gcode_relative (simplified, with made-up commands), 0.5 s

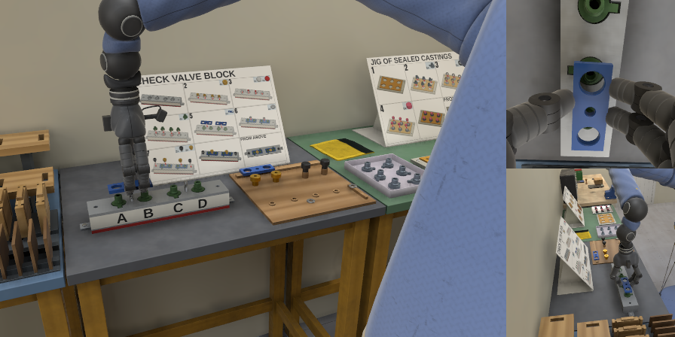R 784 110 95, -3 2 -100, -92 39 3, 28, tips 0 -26 176, 15 25 178, -15 25 178. Camera -52 579 520, 65 -65 -39, -71 -70 0

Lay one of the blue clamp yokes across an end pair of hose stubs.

G91 G1 X0.6 Y-0.9 Z-8.5 A0.4 B-0.1 C0.0 S14.0
